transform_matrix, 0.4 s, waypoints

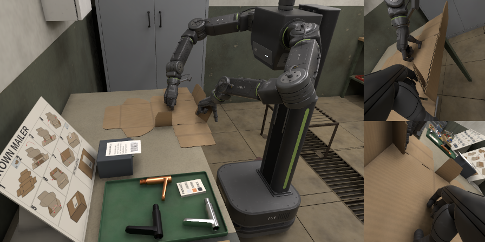R 521 -47 801, 0 -1 -100, 33 95 0, 29, tips 13 11 90, 13 68 91, 5 37 62, -9 34 55, -18 32 50. L 398 117 834, 0 0 -100, -66 75 0, 61, tips 13 10 103, 12 -89 104, 5 -37 62, -8 -34 56, -17 -33 50. Base. Camera 704 1085 1398, -17 -85 -51, -98 18 2
right matrix: -0.945 0.326 0.000 0.521 0.326 0.945 -0.005 -0.047 -0.002 -0.005 -1.000 0.801; gripper: 0.029; thumb: 0.013 0.011 0.090; index: 0.013 0.068 0.091; middle: 0.005 0.037 0.062; ring: -0.009 0.034 0.055; little: -0.018 0.032 0.050
left matrix: -0.749 -0.663 0.001 0.398 -0.663 0.749 0.002 0.117 -0.003 0.001 -1.000 0.834; gripper: 0.061; thumb: 0.013 0.010 0.103; index: 0.012 -0.089 0.104; middle: 0.005 -0.037 0.062; ring: -0.008 -0.034 0.056; little: -0.017 -0.033 0.050
base: 0.000 0.000 0.000

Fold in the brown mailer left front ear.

right matrix: -0.944 0.329 -0.014 0.519 0.329 0.944 -0.023 -0.049 0.006 -0.027 -1.000 0.787; gripper: 0.036; thumb: 0.013 0.009 0.089; index: 0.012 0.078 0.095; middle: 0.006 0.037 0.061; ring: -0.009 0.034 0.054; little: -0.018 0.033 0.049
left matrix: -0.746 -0.666 0.000 0.385 -0.666 0.746 -0.001 0.104 0.001 -0.001 -1.000 0.842; index: 0.013 -0.091 0.104; middle: 0.005 -0.037 0.061
